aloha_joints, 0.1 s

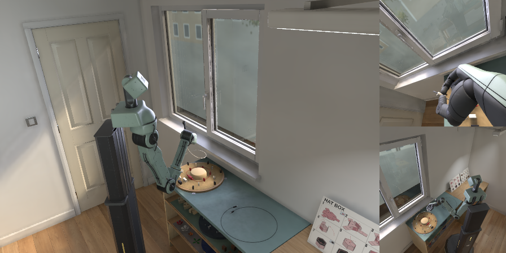R joints -56 11 129 27 -90 72, 242 528 402, -60 68 -43, 80 47 -37, 0, tips 22 44 129, 25 65 131, 8 54 76, -13 52 67. Torso joints 767. Base. Camera 434 -1442 1381, -7 91 -41, 100 5 -6
[-0.986, 0.199, 2.256, 0.473, -1.571, 1.264, 0.00, 0.022, 0.044, 0.129, 0.025, 0.065, 0.131, 0.008, 0.054, 0.076, -0.013, 0.052, 0.067, 0.767, 0.000, 0.000, 0.000]

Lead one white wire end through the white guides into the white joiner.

[-0.984, 0.175, 2.208, 0.463, -1.510, 1.228, 0.00, 0.024, 0.059, 0.121, 0.028, 0.049, 0.121, 0.008, 0.054, 0.076, -0.013, 0.052, 0.067, 0.767, 0.000, 0.000, 0.000]
